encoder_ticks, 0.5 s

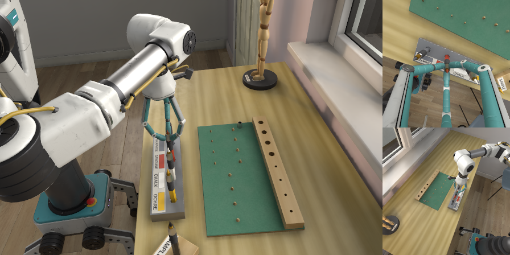R joints 90 61 -81 112 -92 95 -29, 465 -231 870, 0 0 -100, -18 -98 0, 11, tips 0 -10 199, 12 7 198, -10 7 198. Torso joints 267. Base. Camera 499 -843 1411, 4 76 -65, 99 -12 -8
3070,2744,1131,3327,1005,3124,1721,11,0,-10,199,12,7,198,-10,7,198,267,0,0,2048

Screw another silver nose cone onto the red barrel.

3064,2745,1136,3326,1000,3124,2584,0,0,0,195,-4,0,193,4,-3,193,266,0,0,2048
